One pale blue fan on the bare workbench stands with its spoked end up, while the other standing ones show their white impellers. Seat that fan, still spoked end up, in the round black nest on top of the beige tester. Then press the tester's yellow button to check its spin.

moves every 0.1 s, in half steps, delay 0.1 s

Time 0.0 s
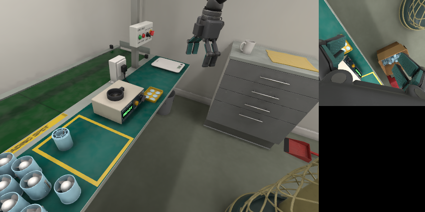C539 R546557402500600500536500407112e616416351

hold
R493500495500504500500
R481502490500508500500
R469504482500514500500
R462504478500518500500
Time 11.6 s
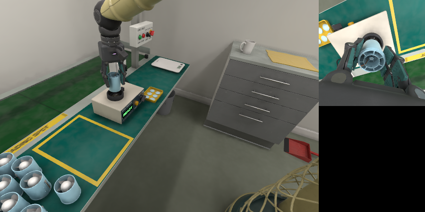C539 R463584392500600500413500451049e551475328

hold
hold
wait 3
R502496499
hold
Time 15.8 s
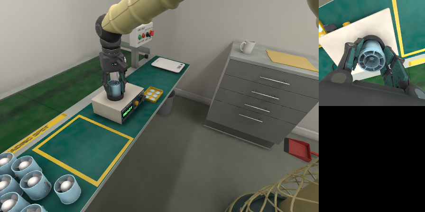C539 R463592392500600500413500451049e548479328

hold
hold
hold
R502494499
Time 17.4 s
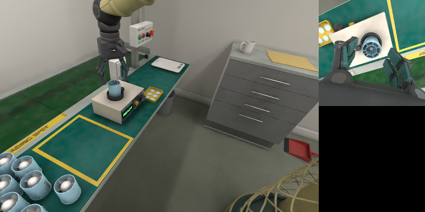C539 R462580392500600500413500451072e552473328

R506492498
R513488497
R517486495501498502500e513486481
R523486496504496505500
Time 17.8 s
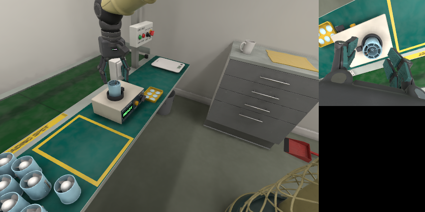C539 R464578391500600500413500451072e553471327

R529490493505492506500
R533494492508488506493
R537498494508488506500
R539502493508486509483
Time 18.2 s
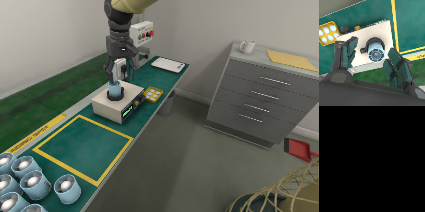C539 R471577390495600504417498445066e557466322

R539506493508486509500
R542508493509486508490
R542512493511484509500
R543516494511482509491
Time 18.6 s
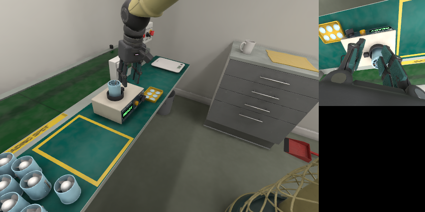C539 R479579389487599510424496436044e564458318

R541520496509482511500e527468500
R541524496509484511490
R539530495509484511500
R537532494511482512491
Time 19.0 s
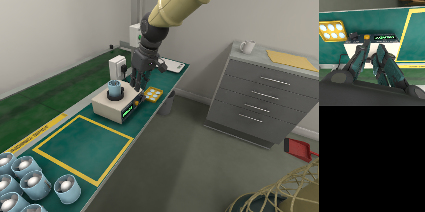C539 R488584388477596515433496426021e570451318

R536536498511482512500
R531538499511482509493
R526540499511482509500
R523540499509484511500
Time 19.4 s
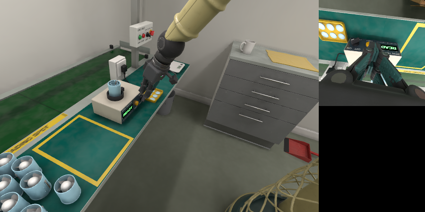C539 R496592387467592519445497417000e574444332

R520540501509484511500
R514540501508484509500
R510540499507486508500
R506538500507488508500
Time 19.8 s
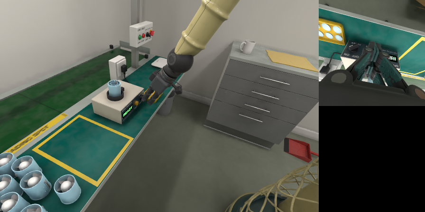C539 R499601387458588521455500411000e575442358

R503534503
R500532506500498503500
R495530504
R494526505
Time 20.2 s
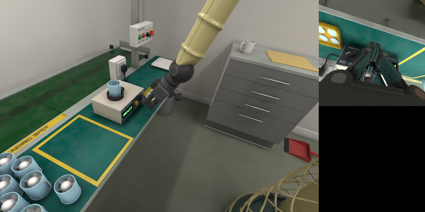C539 R499609388454587521459500409000e573447373

R491518505
R491512505
hold
hold
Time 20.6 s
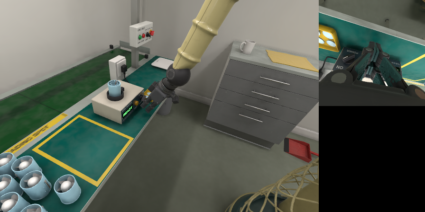C539 R497613389454587521459500409000e570452376

hold
hold
R497500500
R491502502
R490500504
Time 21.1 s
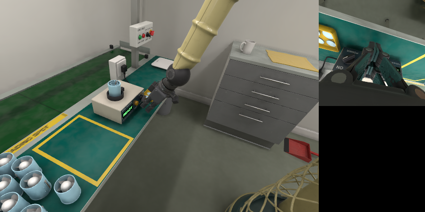C539 R497613390454587520459500409000e570452377

R491500505
R493498504
R493498504
R494498502
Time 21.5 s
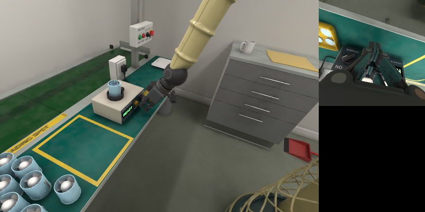C539 R495614391454587520459500409000e569453376

R496500501
R496498501
hold
R498500501
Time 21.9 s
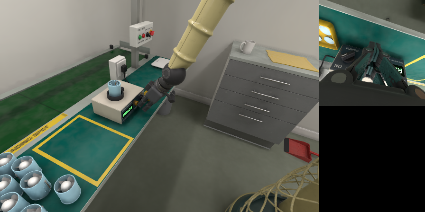C539 R494613391454587520459500409000e568453375

R498500501
hold
R497500500
hold
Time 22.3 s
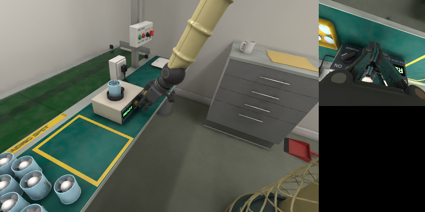C539 R493614391454587520459500409000e568453375

R497498500
R496498501
hold
R498498501
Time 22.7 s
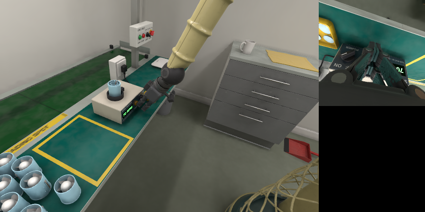C539 R493614392454587520459500409000e568453375

R497498503
hold
R496500501
hold
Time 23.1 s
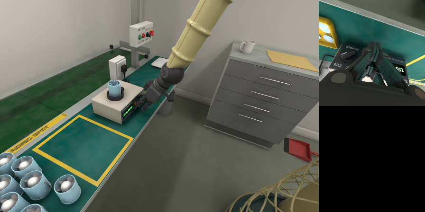C539 R492613392454587520459500409000e568454375

R494500502
hold
R500500500
hold
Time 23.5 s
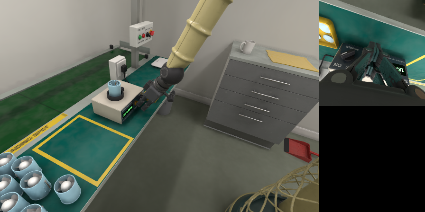C539 R492613392455587520459500409000e567454375

hold
hold
hold
hold
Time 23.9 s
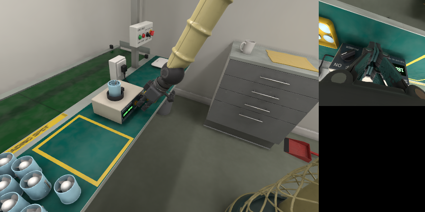C539 R493613392454587520459500409000e568454375

R503500497
R509500495
R515498492
R519498491
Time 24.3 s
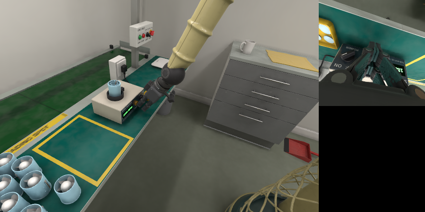C539 R493614391454586521459500409000e568453375

R520498490
R518498490
R510500494
R504500499
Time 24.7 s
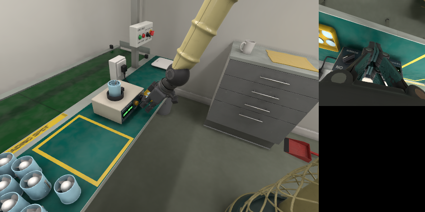C539 R497613389454586520459500409000e569452377

hold
hold
hold
hold
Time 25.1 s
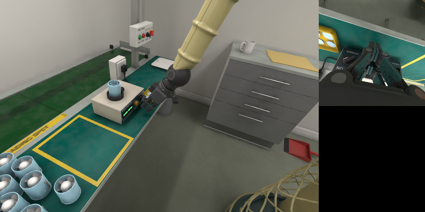C539 R498613389454587520459500409000e570452377

hold
hold
hold
hold
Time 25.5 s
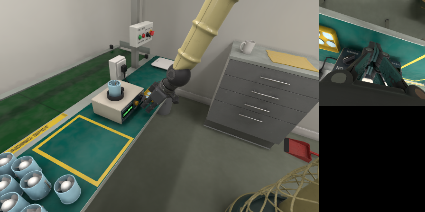C539 R498613389454587520459500409000e570452377

hold
hold
hold
hold
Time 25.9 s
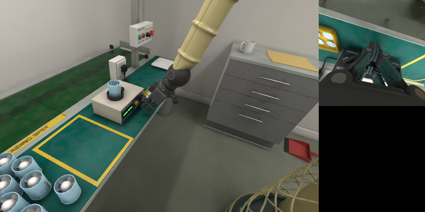C539 R498613389454587520459500409000e570452377

hold
hold
hold
hold
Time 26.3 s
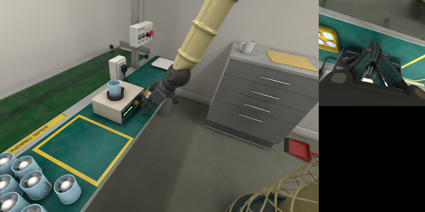C539 R498613389454587520459500409000e570452377

hold
R509490495
R516482491
R522472489499500496500
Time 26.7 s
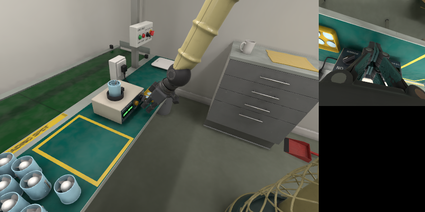C539 R498613389454587520459500409000e570451377

R526466487495500488514
R528460486493500483500
R529456488493500480535
R526450487491500478500
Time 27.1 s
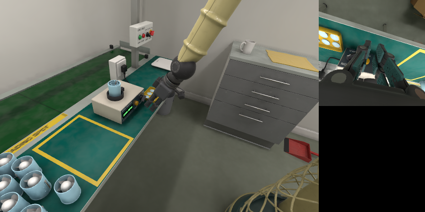C539 R504606387461590517459500409014e574444365

R523446487490500477536
R522444489490500477500
R523446490490500477533
R522448491490500477500
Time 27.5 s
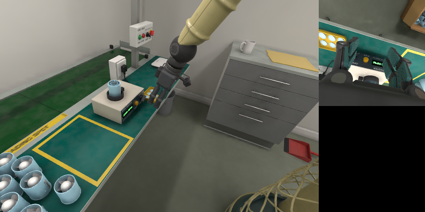C539 R509594384476596511460500409066e579438341

R517448493491500478527e508502434
R515452492493500480500
R513458494493500483509
R510466496494500484500
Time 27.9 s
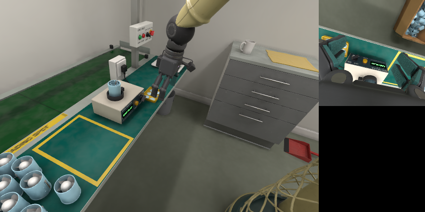C539 R513583382491600504459500409109e582438327

R507474499495500488500
R505486496496500493500
hold
hold
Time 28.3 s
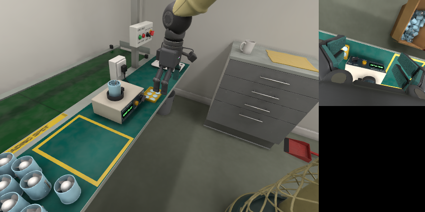C539 R515577381499600500459500409112e583437325

hold
hold
hold
hold
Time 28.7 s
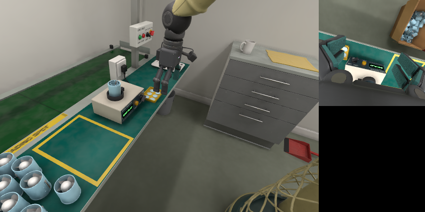C539 R515577381500600500459500409112e582437325

hold
hold
hold
hold
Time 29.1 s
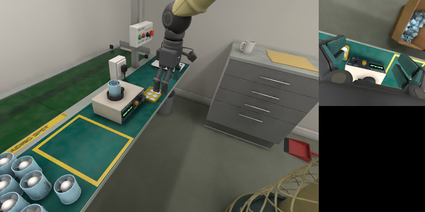C539 R515577382500600500459500409112e582437325

hold
hold
hold
hold
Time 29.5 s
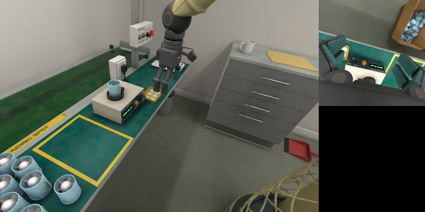C539 R515578382500600500459500409112e582437325

hold
hold
hold
hold
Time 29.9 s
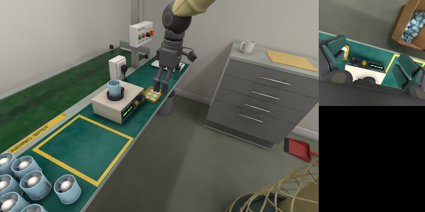C539 R515578382500600500459500409112e582437325

hold
hold
hold
hold
